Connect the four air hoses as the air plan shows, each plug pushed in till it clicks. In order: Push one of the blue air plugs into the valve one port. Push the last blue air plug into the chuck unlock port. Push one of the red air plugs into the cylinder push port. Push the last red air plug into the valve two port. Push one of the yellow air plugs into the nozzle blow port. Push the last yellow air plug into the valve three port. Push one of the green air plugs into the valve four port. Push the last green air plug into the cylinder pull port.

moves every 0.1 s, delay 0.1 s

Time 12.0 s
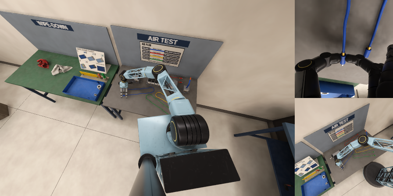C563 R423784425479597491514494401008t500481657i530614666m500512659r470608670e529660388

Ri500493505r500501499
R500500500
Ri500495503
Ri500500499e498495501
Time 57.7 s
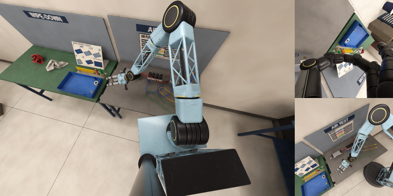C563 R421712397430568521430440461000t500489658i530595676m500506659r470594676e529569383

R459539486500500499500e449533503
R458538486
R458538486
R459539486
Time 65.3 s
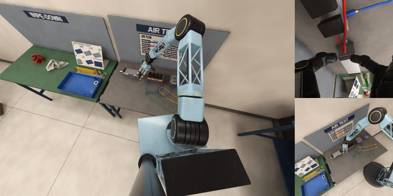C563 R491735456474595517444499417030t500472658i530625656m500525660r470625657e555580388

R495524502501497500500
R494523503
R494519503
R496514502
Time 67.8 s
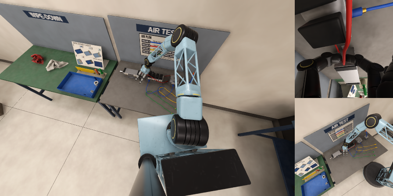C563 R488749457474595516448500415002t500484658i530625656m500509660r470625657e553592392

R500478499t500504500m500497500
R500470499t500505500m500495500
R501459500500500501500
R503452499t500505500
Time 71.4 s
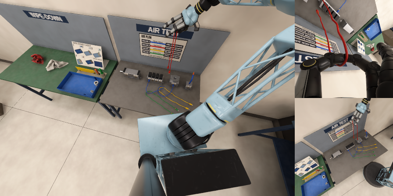C563 R552613444447583520421461452000t500490657i530595676m500506661r470594676e610526321

hold
hold
hold
hold
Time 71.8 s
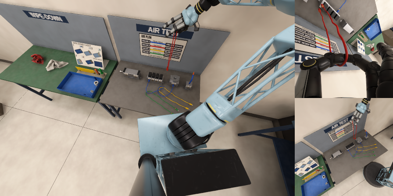C563 R552613444447583520421461452000t500490657i530595676m500506661r470594676e610526321

hold
hold
hold
hold
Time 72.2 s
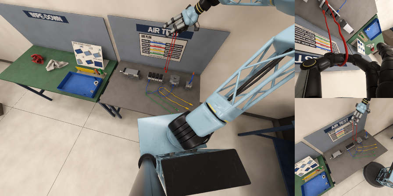C563 R552613444447583520421461452000t500490657i530595676m500506661r470594676e610526321

hold
hold
hold
hold
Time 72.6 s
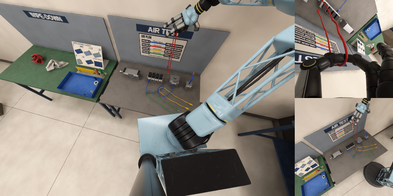C563 R552613444447583520421461452000t500490657i530595676m500506661r470594676e610526321

hold
hold
hold
hold
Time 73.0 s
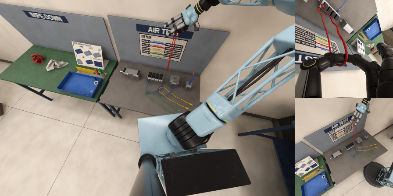C563 R552613444447583520421461452000t500490657i530595676m500506661r470594676e610526321

hold
hold
hold
hold
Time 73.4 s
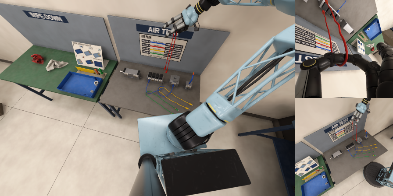C563 R552613444447583520421461452000t500490657i530595676m500506661r470594676e610526321

hold
hold
hold
hold
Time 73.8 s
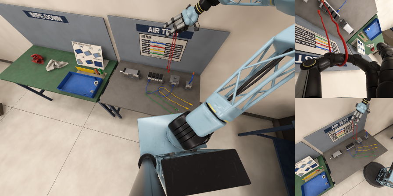C563 R552613444447583520421461452000t500490657i530595676m500506661r470594676e610526321

hold
hold
hold
hold
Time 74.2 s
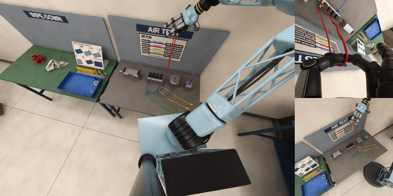C563 R552613444447583520421461452000t500490657i530595676m500506661r470594676e610526321

hold
hold
hold
hold
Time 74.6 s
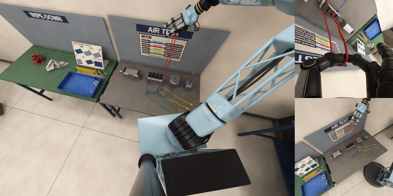C563 R552613444447583520421461452000t500490657i530595676m500506661r470594676e610526321

hold
hold
hold
hold
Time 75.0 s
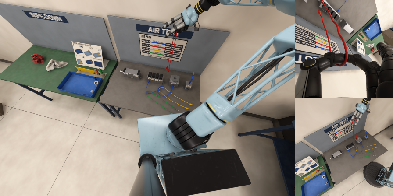C563 R552613444447583520421461452000t500490657i530595676m500506661r470594676e610526321

hold
hold
hold
hold
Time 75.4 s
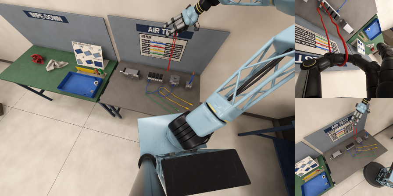C563 R552613444447583520421461452000t500490657i530595676m500506661r470594676e610526321

hold
hold
hold
hold
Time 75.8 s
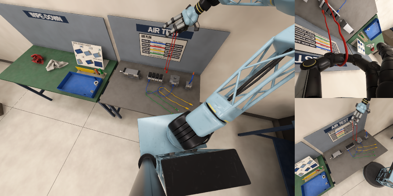C563 R552613444447583520421461452000t500490657i530595676m500506661r470594676e610526321

hold
hold
hold
hold
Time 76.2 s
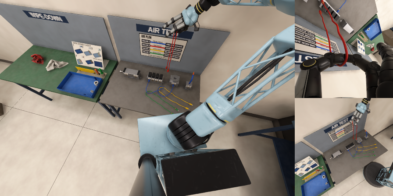C563 R552613444447583520421461452000t500490657i530595676m500506661r470594676e610526321

hold
hold
hold
hold
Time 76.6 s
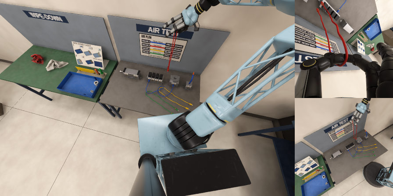C563 R552613444447583520421461452000t500490657i530595676m500506661r470594676e610526321

hold
hold
hold
hold
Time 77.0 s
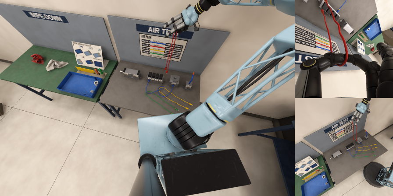C563 R552613444447583520421461452000t500490657i530595676m500506661r470594676e610526321

hold
hold
hold
hold
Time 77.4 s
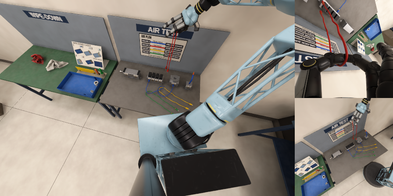C563 R552613444447583520421461452000t500490657i530595676m500506661r470594676e610526321

hold
R495500494499501500500
R489501486498501500500
R481501476498502500500
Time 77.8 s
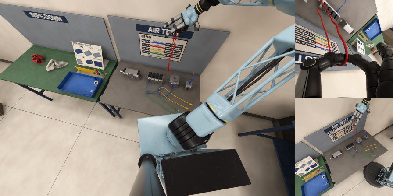C563 R551613443447583520421461453000t500490657i530595676m500506661r470594676e610526320

R475502469498503500500
R469503463497504500500e478477476
R463505460496504500500e474476476
R457507461496504500500
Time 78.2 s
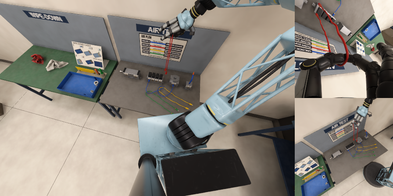C563 R542614432448583519419460458000t500490657i530595676m500506661r470594676e604519313

R453510465497504500500
R450513472497503501500
R448516479
R446518486498501501500
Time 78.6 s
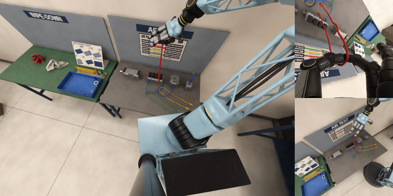C563 R524618418449584519417458464000t500490657i530595676m500506661r470594676e594511306

R446519492
R445519496
R447521498500499501500
R449522499e493512534
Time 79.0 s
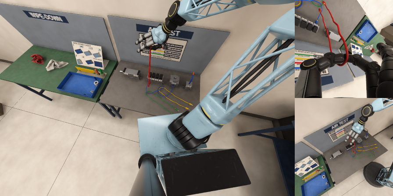C563 R502626414449584518417457466000t500490657i530595676m500506661r470594676e586511313

R452523500e493514535
R455527500e486513534
R458532500501500501500e479512534
R465540500
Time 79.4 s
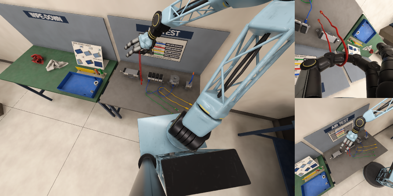C563 R482636413448584517417456466000t500490657i530595676m500506661r470594676e581516327

R477548500
R484554499
R484556497
R479555494500500499500
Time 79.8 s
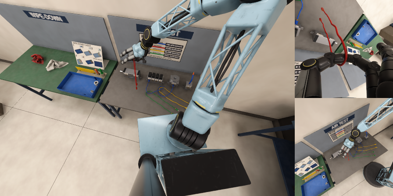C563 R471654413448583517418455465000t500490657i530595676m500506661r470594676e574523342

R473552491
R468547490
R466542489500500498500
R464539489
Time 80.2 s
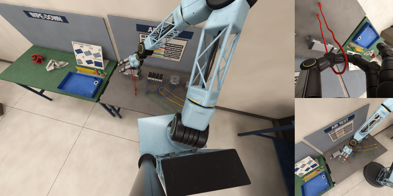C563 R460675410448584516417455465000t500490657i530595676m500506661r470594676e562532356

R462538488500500498500
R461538487
R460539487500501498500
R459540487500501498500
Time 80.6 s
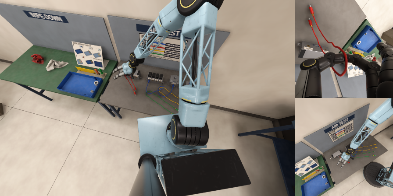C563 R445691405450585515417457466000t500490657i530595676m500506661r470594676e542539364

R457540487500500498500
R458540487500500498500
R459540487500500498500
R459540487500500498500
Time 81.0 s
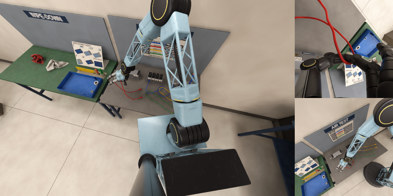C563 R429707399452586515415458467000t500490657i530595676m500506661r470594676e519549368

R458540487
R459540487500500499500
R459540487500500499500
R459540487500500498500
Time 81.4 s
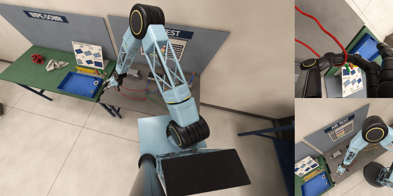C563 R412723394453587514415460467000t500490657i530595676m500506661r470594676e498561368

R458540487500500498500
R458540487500500498500
R459540487499500498500
R460541488499500498500
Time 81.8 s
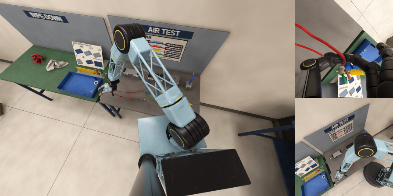C563 R395740389456589513414462467000t500490657i530595676m500506661r470594676e478576364

R463542489499500496500
R467541490499500494500
R475538492498500492500
R485533495498500491500
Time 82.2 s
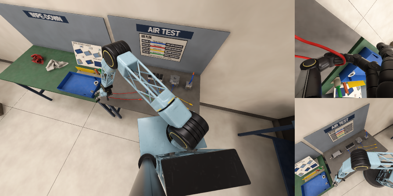C563 R380756384461591510412466468000t500490657i530595676m500506661r470594676e461593355

R494525498498500491500
R498517500499500492500
hold
hold
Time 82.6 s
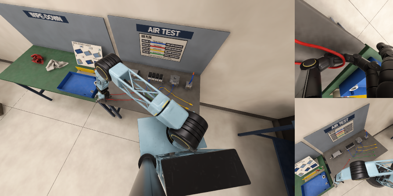C563 R376768383472596507408476469000t500490657i530595676m500506661r470594676e450604347

hold
hold
R500500499
hold
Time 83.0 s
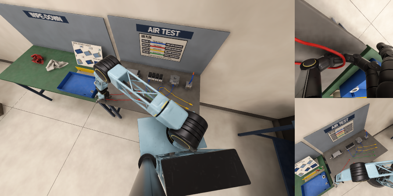C563 R376768383474596507408477469000t500490657i530595676m500506661r470594676e449605346

hold
hold
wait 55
R500500500500501500500t500512492i500503499m500477483r500503499
Rt500500497i500513493m500493492r500514492
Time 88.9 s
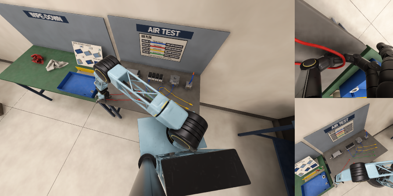C563 R376768383474596507408477469000t500490657i530595676m500506661r470595676e449605346

Rt500487500i500524486m500513498r500524486
Rt500483502i500521487m500520499r500522486
R500499500499500500500t500484503i500516489r500516489
R500499500499501500500t500490502i500510492r500507494
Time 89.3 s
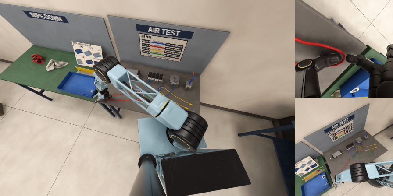C563 R376769383474596508408477469016t500479658i530617664m500518659r470618663e449605345

hold
R500498500r500505496
R500490500t500499499r500504496
R502479501500501501500
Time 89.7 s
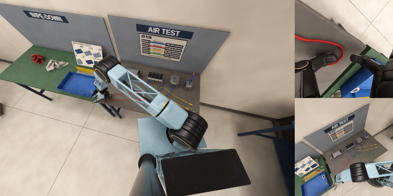C563 R376768383474596507407477470031t500472658i530625657m500526660r470623659e449605346

R507469502500503504500
R514466503500506507500
R521472505500509512500
R525481505500511515500
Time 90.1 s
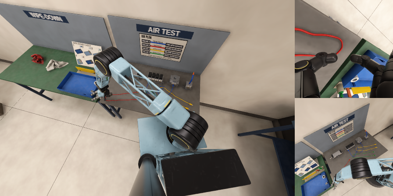C563 R379756384468594509408471475031t500472658i530625657m500526660r470625657e454594348

R528489506499512516500e553492548
R527493507498511516500e554501547
R527496506497511517500e555508545
R527498506497511518500e554514542
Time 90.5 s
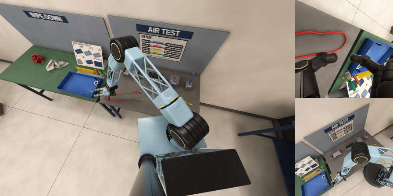C563 R389751386450585515413451491031t500472658i530625657m500526660r470625657e472588364

R529498506496511518500e554519539
R531498506494511517500
R534499507492512516500
R536499509491513515500
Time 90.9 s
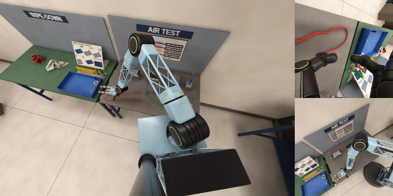C563 R402749389434572521428431510031t500472658i530625657m500526660r470625657e500596383

R538500509489513512500
R539500509487513510500
R540501509486513507500
R541502509485514504500
